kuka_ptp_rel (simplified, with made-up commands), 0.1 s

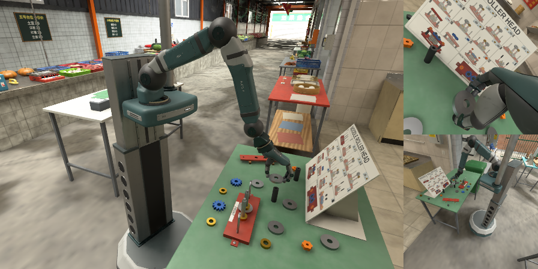R joints -21 54 109 -20 0, 568 215 101, 0 0 -100, 93 37 0, 50, tips 15 13 125, 24 78 125, 7 78 125. Torso joints 782. Base. Camera 855 -536 652, -62 65 -44, 72 69 1

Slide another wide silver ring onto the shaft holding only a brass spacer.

PTP_REL {A1 2.14, A2 -1.50, A3 2.07, A4 -0.44, A5 -0.08}
GRIP(34.3)
